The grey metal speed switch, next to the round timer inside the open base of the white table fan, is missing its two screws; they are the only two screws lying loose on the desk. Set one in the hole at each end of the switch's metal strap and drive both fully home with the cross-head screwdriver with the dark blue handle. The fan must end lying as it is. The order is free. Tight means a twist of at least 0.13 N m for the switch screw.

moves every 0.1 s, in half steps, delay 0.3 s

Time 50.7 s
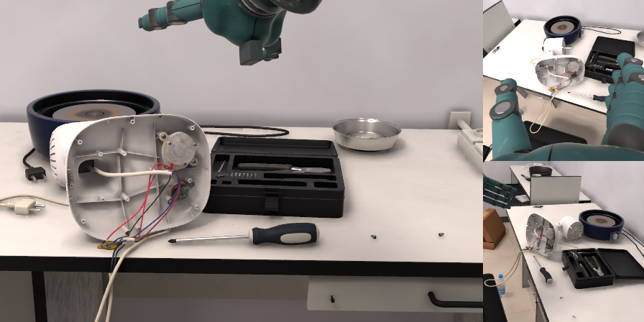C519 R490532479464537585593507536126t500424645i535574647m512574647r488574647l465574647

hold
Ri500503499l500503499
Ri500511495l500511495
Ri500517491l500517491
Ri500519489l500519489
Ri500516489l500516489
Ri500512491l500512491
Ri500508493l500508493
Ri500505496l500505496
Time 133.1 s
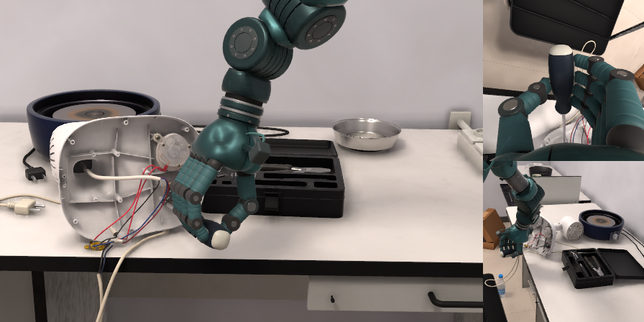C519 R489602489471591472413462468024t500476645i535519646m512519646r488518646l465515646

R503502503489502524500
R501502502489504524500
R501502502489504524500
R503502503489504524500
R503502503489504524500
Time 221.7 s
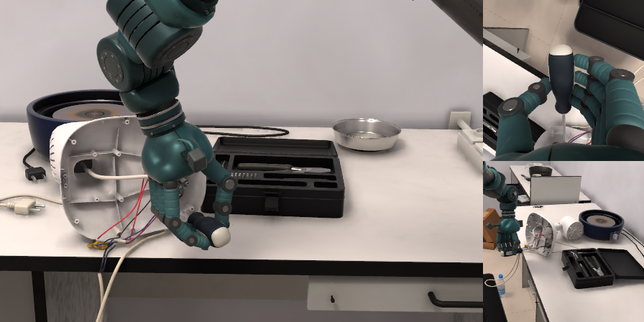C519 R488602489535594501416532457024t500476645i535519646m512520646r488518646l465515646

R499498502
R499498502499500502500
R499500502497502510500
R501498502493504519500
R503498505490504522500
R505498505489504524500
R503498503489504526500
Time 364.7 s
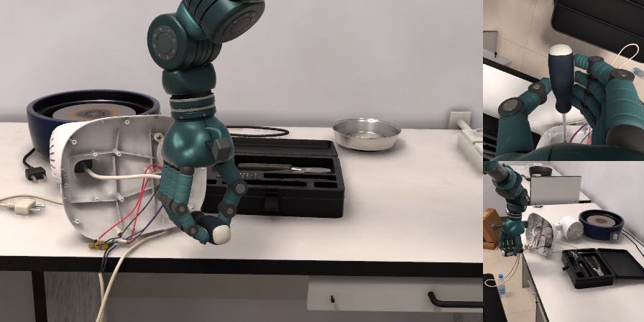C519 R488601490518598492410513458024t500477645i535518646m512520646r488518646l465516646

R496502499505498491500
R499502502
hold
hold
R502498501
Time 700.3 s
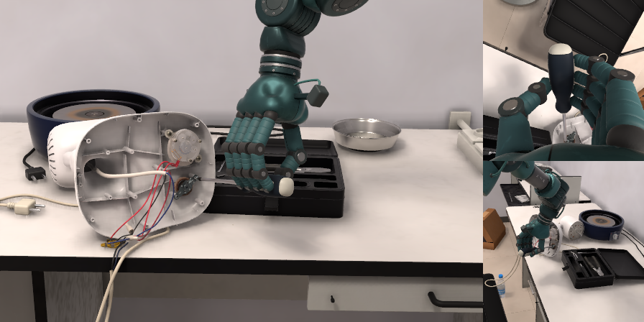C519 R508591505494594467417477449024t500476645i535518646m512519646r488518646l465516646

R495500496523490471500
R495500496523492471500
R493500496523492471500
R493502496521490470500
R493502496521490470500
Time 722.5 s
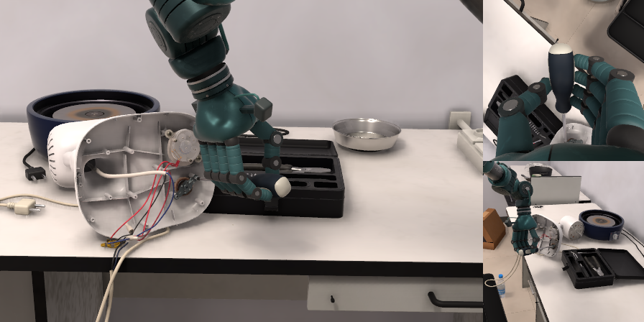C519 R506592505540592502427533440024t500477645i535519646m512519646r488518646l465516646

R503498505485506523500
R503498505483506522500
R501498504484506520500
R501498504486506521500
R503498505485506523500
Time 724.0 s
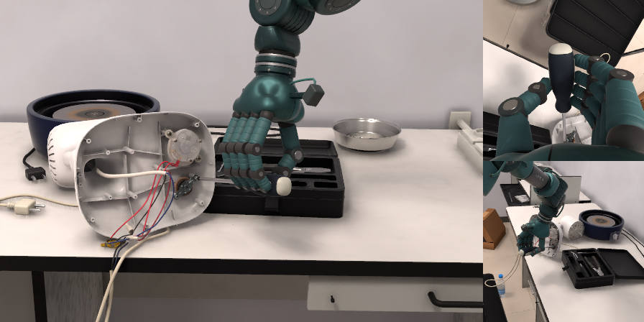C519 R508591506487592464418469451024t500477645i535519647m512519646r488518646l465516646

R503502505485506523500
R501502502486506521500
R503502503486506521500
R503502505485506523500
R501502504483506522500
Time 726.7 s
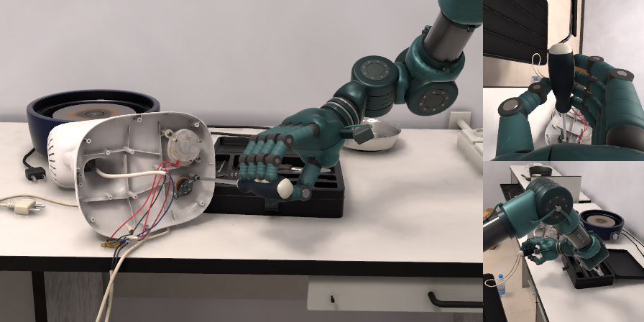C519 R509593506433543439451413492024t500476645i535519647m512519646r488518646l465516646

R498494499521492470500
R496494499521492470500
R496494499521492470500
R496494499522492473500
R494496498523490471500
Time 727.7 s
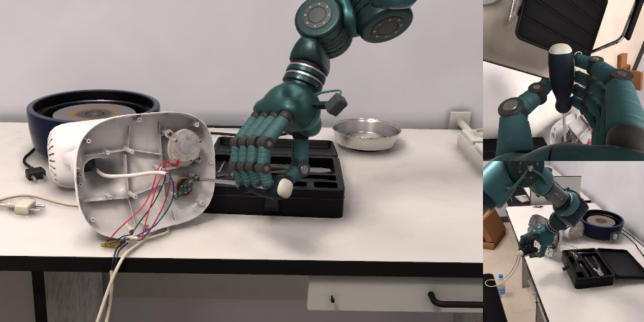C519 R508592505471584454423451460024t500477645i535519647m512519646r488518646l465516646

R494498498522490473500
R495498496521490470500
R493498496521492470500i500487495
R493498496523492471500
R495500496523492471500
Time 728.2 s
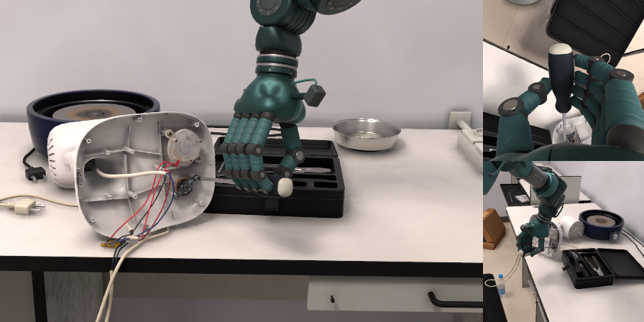C519 R508591505499596471417483447024t500477645i535519647m512519646r488518646l465516646

R493500496523490471500
R495502496523490471500
R495502496523490471500
R495502496521492469500
R493504496521492469500
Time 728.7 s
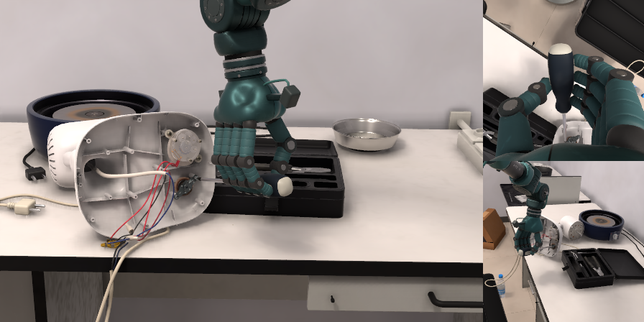C519 R507591504522597488420511441024t500476645i535518646m512519646r488518646l465516646

R493504494521492470500
R495504496523490471500
R497504497520490472500
R497504497514494481500
hold
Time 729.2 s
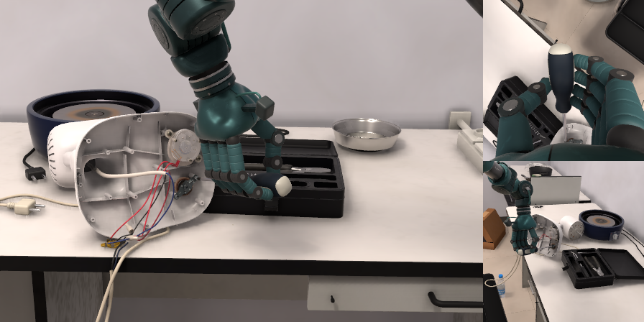C519 R506591504546588507431541440024t500476645i535518646m512519646r488518646l465516646

hold
R500502500501500498500
hold
R500500500
hold
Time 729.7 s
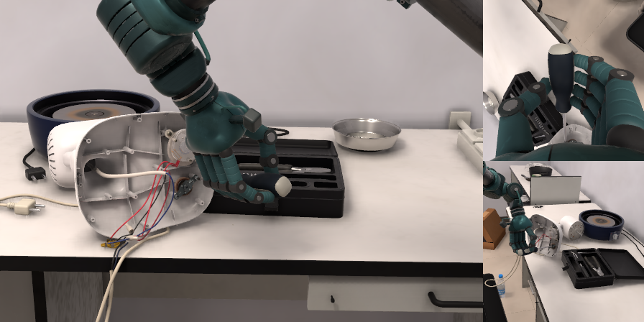C519 R506592503555582515438553442024t500476645i535518646m512519646r488518646l465516646

hold
R499498504
hold
hold
R499500502
R499500504
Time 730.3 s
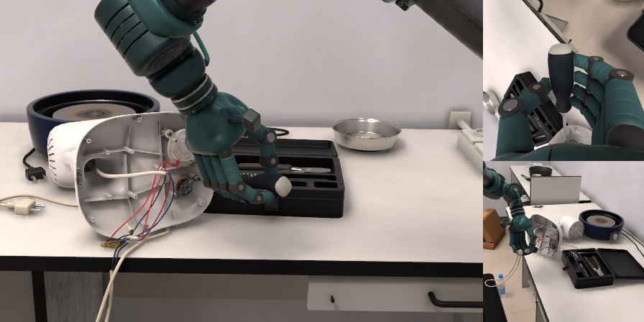C519 R506591504556582515438553442024t500476645i535518646m512519646r488518646l465516646

hold
hold
hold
hold
R498500501
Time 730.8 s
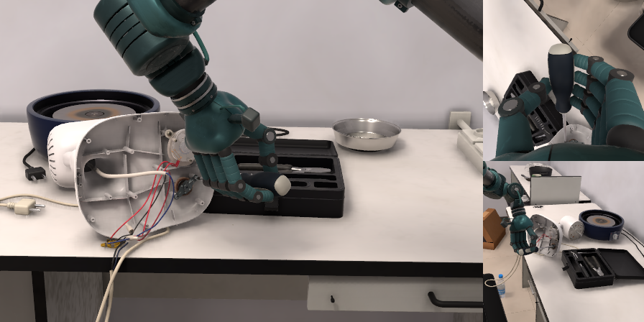C519 R506591504556582515438553442024t500476645i535518646m512519646r488518646l465516646

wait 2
R499500502499500504500
R501500504495502509500
R501498504492502512500
R499498504490504514500
R501498504490504514500
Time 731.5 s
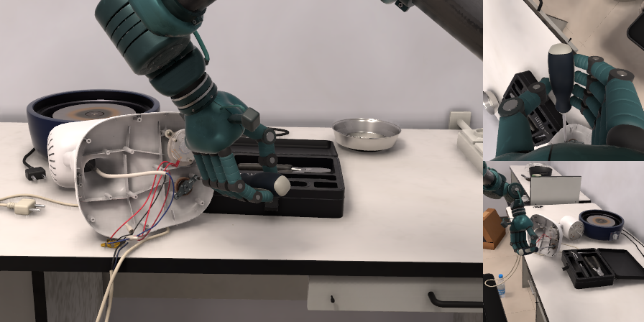C519 R506592505554583514437551441024t500477645i535518646m512519646r488518646l465516646

R501498504489504516500
R501498504486504519500
R501498504486506521500
R501496504486506521500
R501498504486506521500
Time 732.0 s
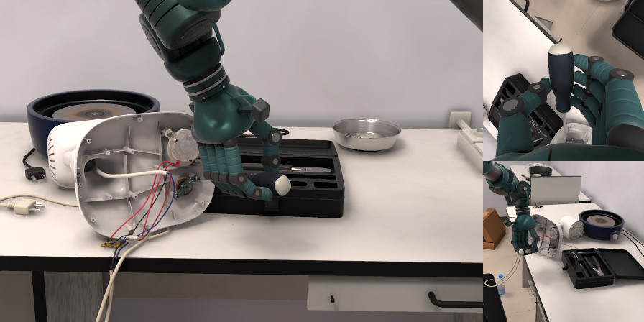C519 R506592505543590504429537440024t500477645i535519646m512519646r488518646l465516646

R503498505485506523500
R503498505483506522500
R503498505483506522500
R503500505486506521500
R503500505486506521500
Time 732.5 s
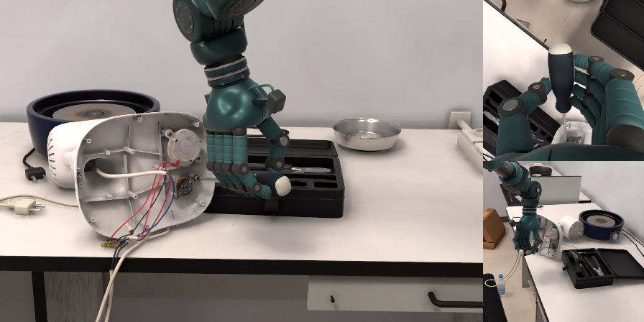C519 R507591505527596491422516440024t500477645i535518646m512519646r488518646l465516646

R501498504485506523500
R503498505483506522500
R503500505483506522500
R503500505484506520500
R501500504486506521500
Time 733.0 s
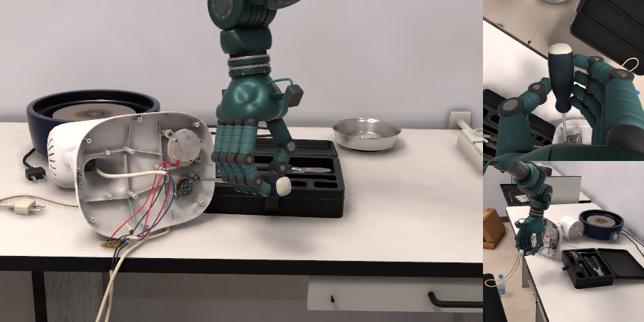C519 R507591505509597478418495444024t500477645i535518646m512519646r488518646l465516646

R503500505485506523500
R503500505485506523500
R503502505483506522500
R501502502483506522500
R503502505486506521500
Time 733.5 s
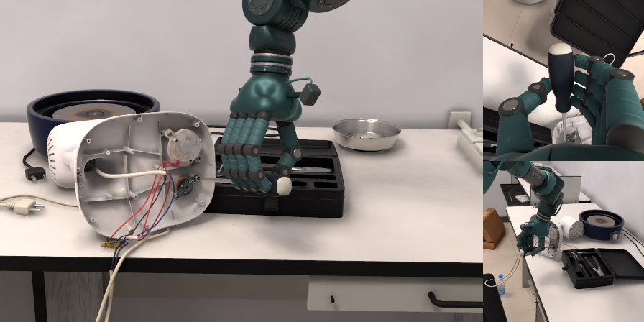C519 R508591506491594466418473450024t500477645i535518646m512519646r488518646l465516646

R503502505486506521500
R501502502486506521500
R501502502483508522500
R501502502483506522500
R503502505483506522500
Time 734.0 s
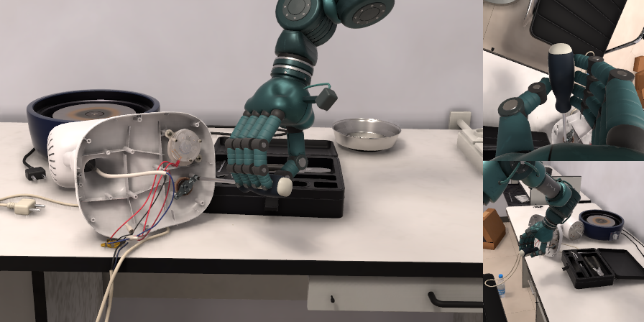C519 R508592506473585456422454459024t500477645i535518646m512519646r488518646l465516646

R503502505486506521500
R501502502486506521500
R501504502486506521500
R501504502485506523500
R503504505483506522500
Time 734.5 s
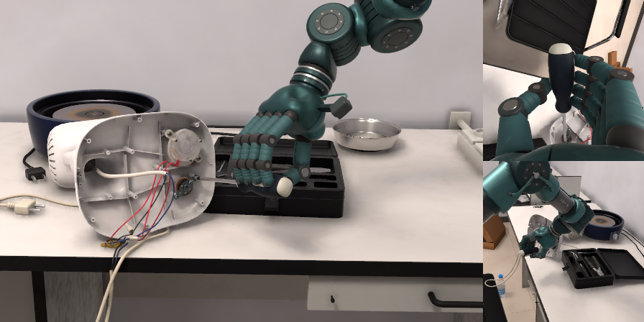C519 R509592506456573447430436470024t500477645i535518646m512519646r488518646l465516646

R501502502484506520500
R501504502484506520500
R499504502486506521500
R501504502486506521500
R501502502486506521500
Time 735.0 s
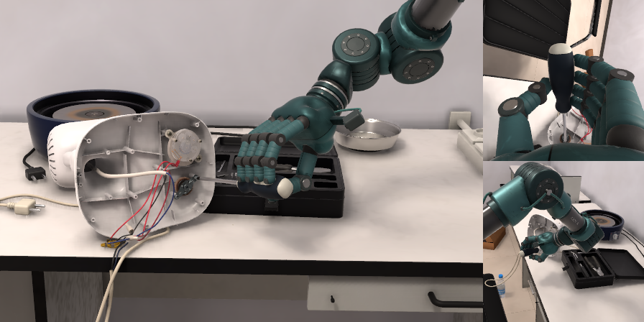C519 R509592506442556442441421483024t500477645i535518646m512519646r488518646l465516646

R501502502490504514500
hold
R498500501
hold
hold
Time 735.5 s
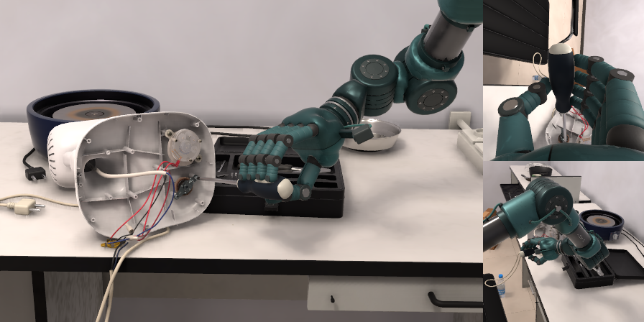C519 R509593507433543440451413492024t500477645i535518646m512519646r488518646l465516646

R500500500
R501500496
R501498496
R501498496500500500500
R499498498507496490500
R499496498517494478500
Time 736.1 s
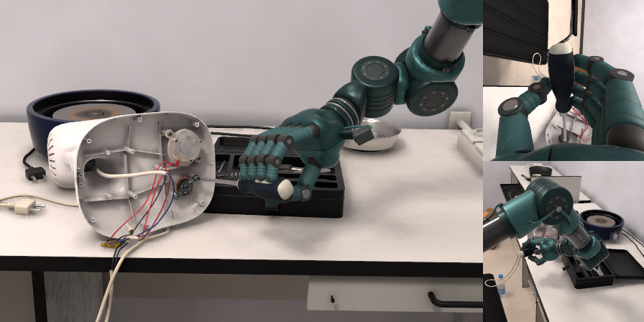C519 R509593506433543440451413492024t500476645i535518646m512519646r488518646l465516646

R497492497520492472500
R498494499520492472500
R496496499521492470500
R496494499523492471500
R494492498523490471500
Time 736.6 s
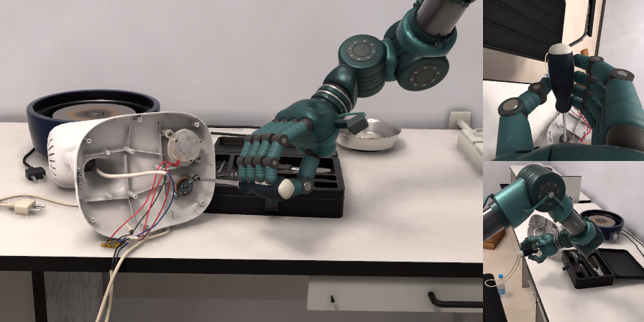C519 R509592506447563444436426477024t500476645i535518646m512519646r488518646l465516646

R496494499520490472500
R495496496521492470500
R495496496521492470500
R495496496523492471500
R496496499523492471500
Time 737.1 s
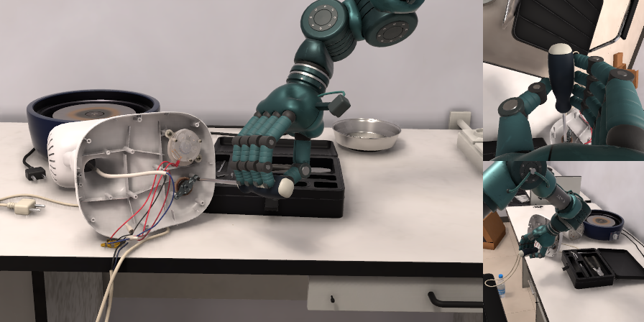C519 R508592505470584454423451460024t500476645i535518646m512519646r488518646l465516646

R495496496523492471500
R495498496521490470500
R493498496521490470500
R492498498522492473500
R493498496522492473500
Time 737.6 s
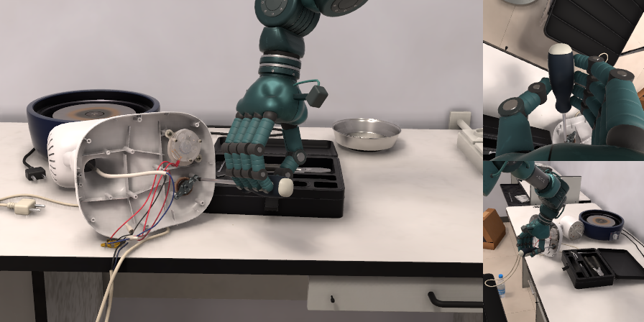C519 R508591505494594468417477449024t500476645i535518646m512519646r488518646l465516646

R495500496523492471500
R495500496521490470500
R493500496521490470500
R493502496523492471500
R495502496523492469500
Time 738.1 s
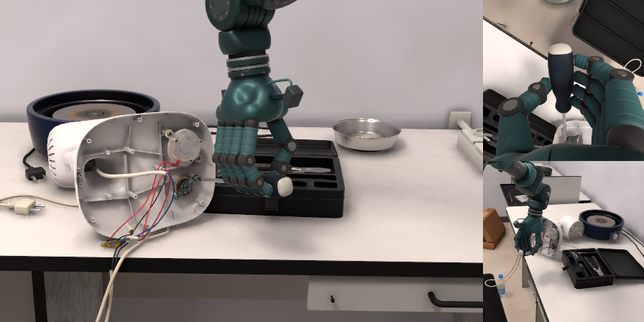C519 R507591505520597486420508441024t500476645i535518646m512519646r488518646l465516646

R495504496523490469500
R495504495521490470500
R495504496521490470500
R495504496520492472500
R495504496514494481500
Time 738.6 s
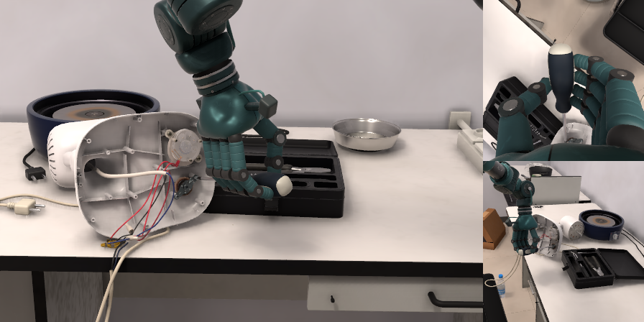C519 R507591504544589506430538440024t500476645i535518646m512519646r488518646l465516646

R500502500507498491500
hold
hold
hold
R498500499
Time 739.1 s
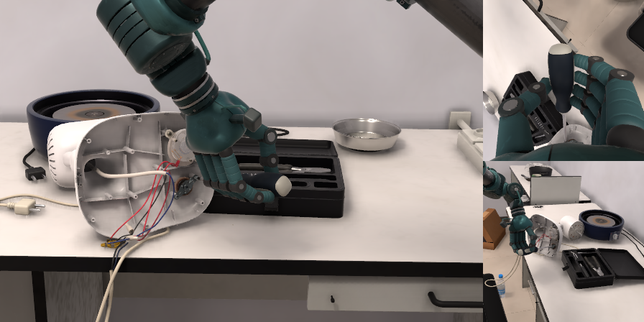C519 R506591504555582516438553442024t500476645i535518646m512519646r488518646l465516646

R498500501
hold
R499502502
R499502502
R499500504
hold
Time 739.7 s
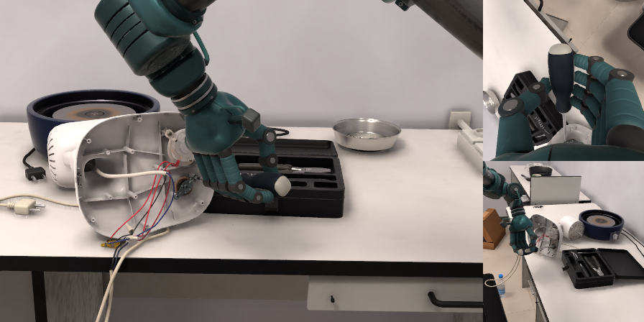C519 R506592504555582516438553442024t500476645i535518646m512519646r488518646l465516646

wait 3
R499500502
hold
hold
R499500502497500503500
R499500502494502507500
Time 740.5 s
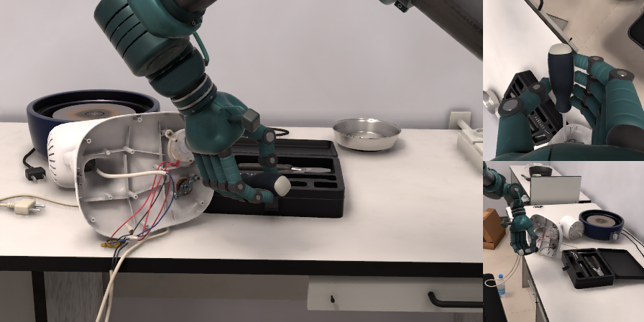C519 R506592505556582516439553442024t500477645i535518646m512519646r488518646l465516646

R499498504492504512500
R499498504492504514500
R501498504489504516500
R501498504487504515500
R501496504487506517500
R501498504486506521500
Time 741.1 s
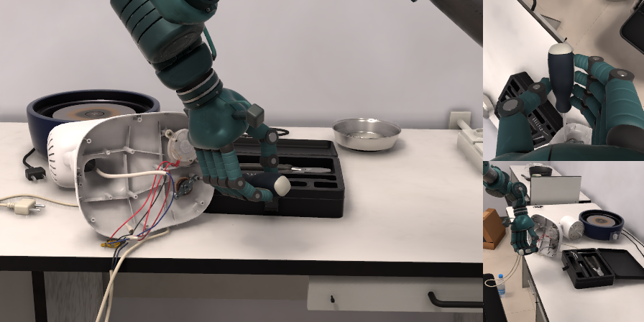C519 R506592505549586510433545440024t500477645i535518646m512519646r488518646l465516646

R501498504486506521500
R503498505486506521500
R503498505486506521500
R502498507483506522500
R501498504483506522500
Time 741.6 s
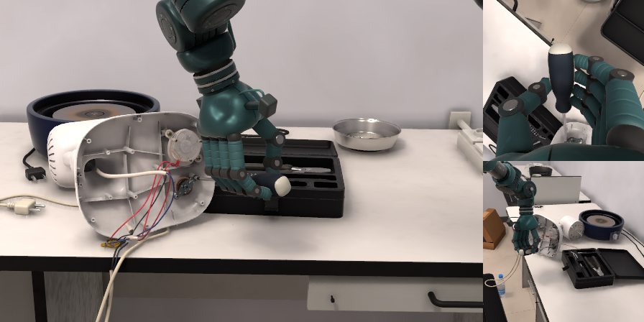C519 R506592505536593498425527440024t500477645i535518646m512519646r488518646l465516646

R503498505485506523500
R503500505486506521500
R503500505484506520500
R503500505483506522500
R503500505485506523500
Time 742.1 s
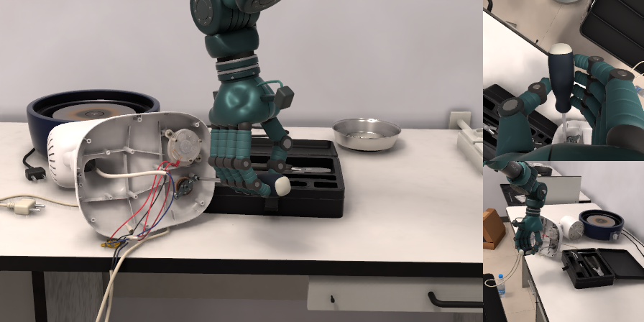C519 R507591505518597484419506442024t500477645i535518646m512519646r488518646l465516646

R503500505486506521500
R503498505484506520500
R503500505483506522500
R503500505485506523500
R501502502486506521500
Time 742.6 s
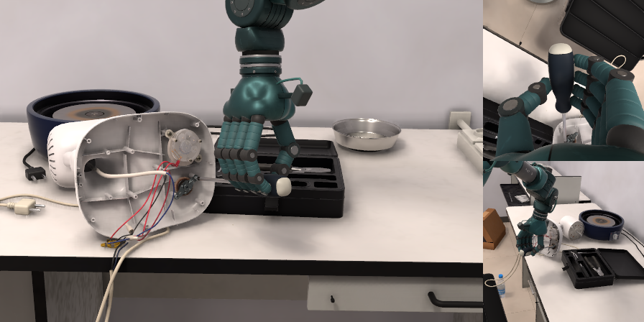C519 R507591506500596472417484446024t500477645i535518646m512519646r488518646l465516646

R501502504486506521500
R503502505483506522500
R503502505483506522500
R503502505484506520500
R501502504486506521500
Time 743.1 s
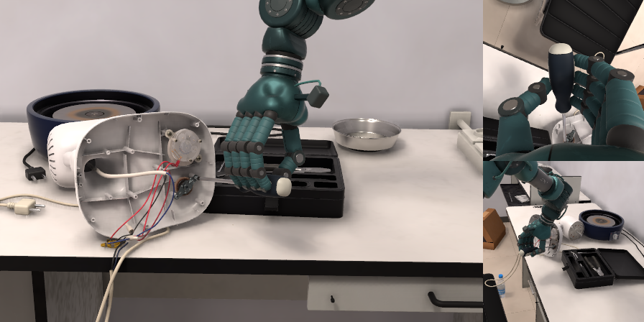C519 R508591506480589459420461455024t500477645i535518646m512519646r488518646l465516646

R503502503485506523500
R503502505485506523500
R501504504484506520500
R501502502484506520500
R501502502486506521500
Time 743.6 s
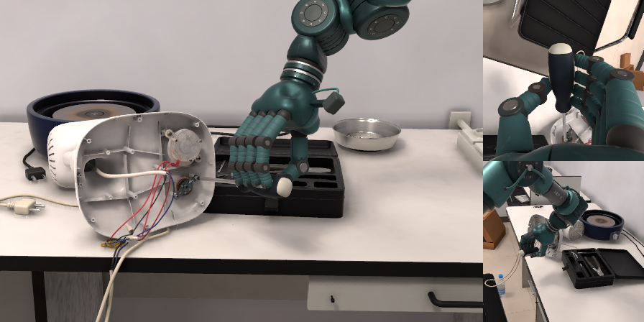C519 R508592506464579451425444464024t500476645i535518646m512519646r488518646l465516646

R501502502485506523500
R501504502483506522500
R501504502483506522500
R501504502486506521500
R501504502486506521500
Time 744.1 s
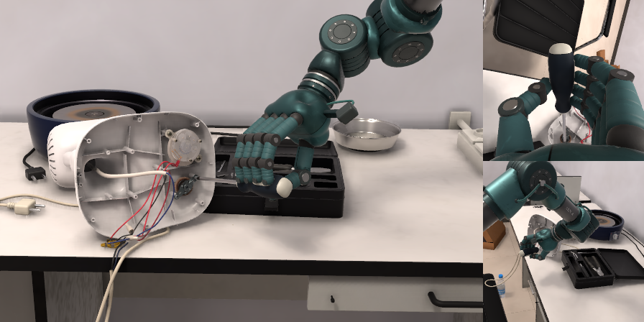C519 R509592507448565444435428476024t500477645i535519646m512519646r488518646l465516646

R501504502486506521500
R501504502486506521500
R501502504490504514500
hold
R498500501
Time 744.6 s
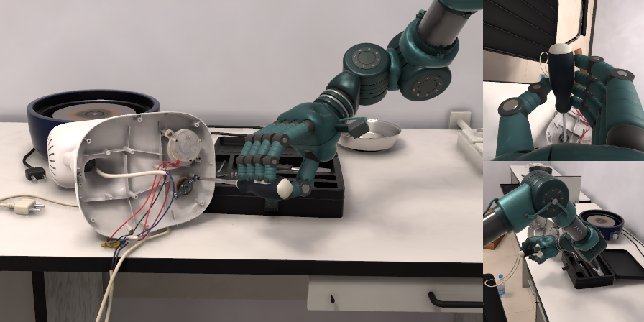C519 R509593507434546440450414490024t500477645i535519646m512519646r488518646l465516646

hold
hold
R500500500
R501500496
R501498496
R501498496501500498500
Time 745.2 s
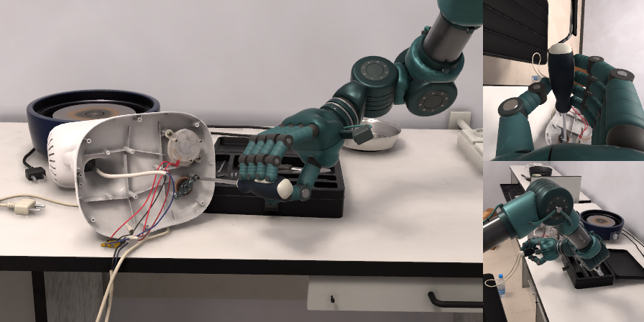C519 R509593507433543440452413492024t500476645i535518646m512519646r488518646l465516646

R499496498508496488500
R497496497517492478500
R497494497520492474500
R498494499520492472500
R496494499521492470500
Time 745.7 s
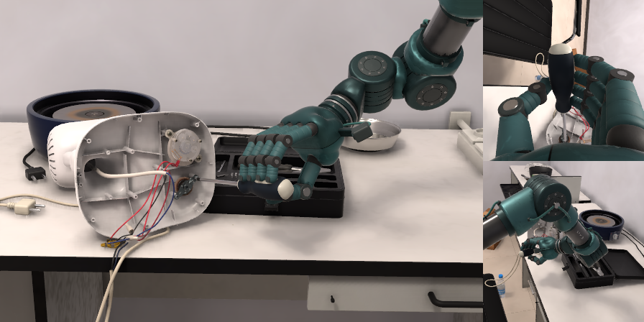C519 R509593506438551440445418486024t500476645i535518646m512519646r488518646l465516646

R496494499523492471500
R496494499523492471500
R494494498521492470500
R495496496521492470500
R495496496523490471500
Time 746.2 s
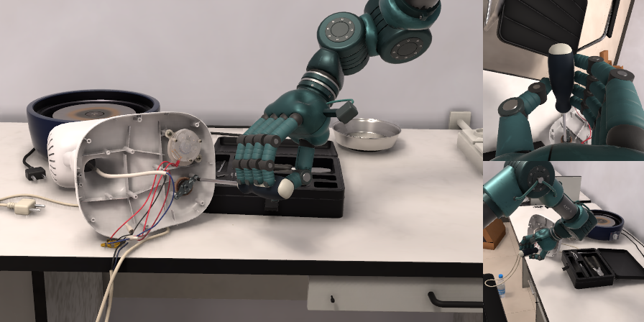C519 R509592506458575448428438468024t500476645i535518646m512519646r488518646l465516646

R497496497523490471500
R496496499521492470500
R494496498520492472500
R493498496523492471500
R495498496523490471500
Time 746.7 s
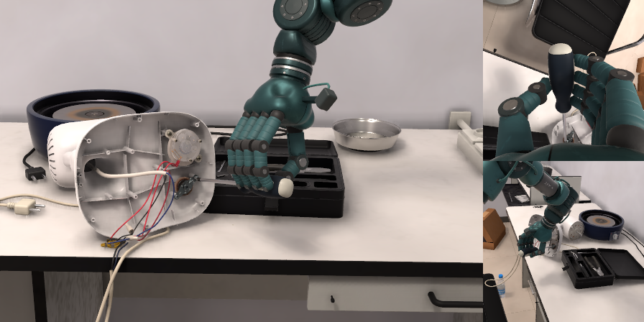C519 R508591505486592462418468452024t500476645i535518646m512519646r488518646l465516646

R495498496521490470500
R495498496521492470500
R493500496523492471500
R493500496523490471500
R492500498523490471500
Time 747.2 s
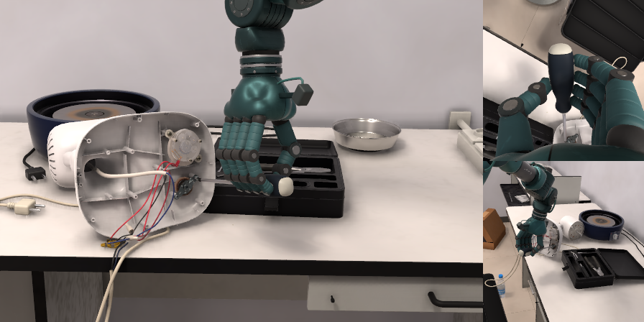C519 R508591505510597478417495444024t500476645i535518646m512519646r488518646l465516646

R493502496523492471500
R495502496523492471500
R495504496521490470500
R495504496521490470500
R495504495521490469500
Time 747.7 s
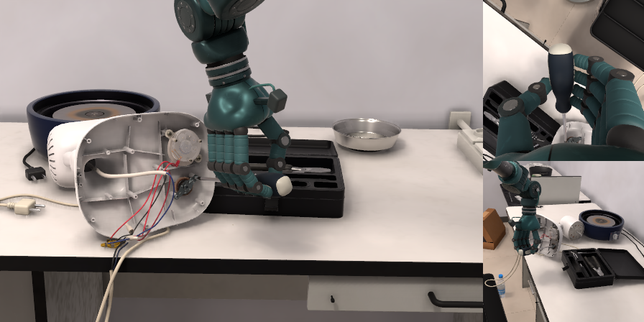C519 R507591504535594498425527440024t500476645i535518646m512519646r488518646l465516646

R495504495521492470500
R497504497514494481500
hold
hold
hold
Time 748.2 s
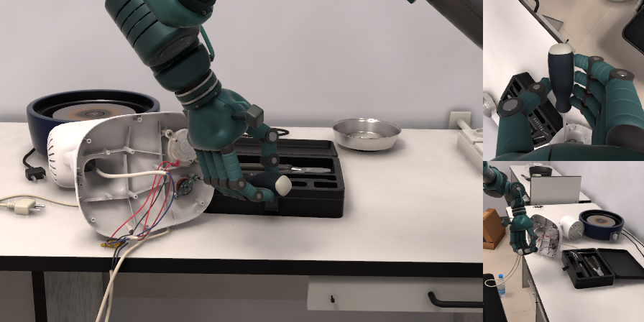C519 R506591504555582515438552441024t500477645i535518646m512519646r488518646l465516646

R499500502
R499500504
hold
R499500502
R499500502
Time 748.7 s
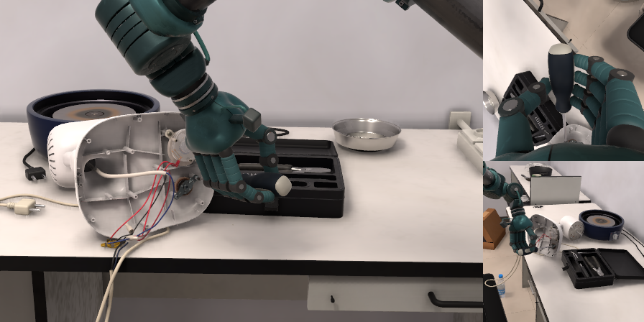C519 R506592504556582516439553441024t500477645i535518646m512519646r488518646l465516646

R499500504
hold
hold
hold
hold
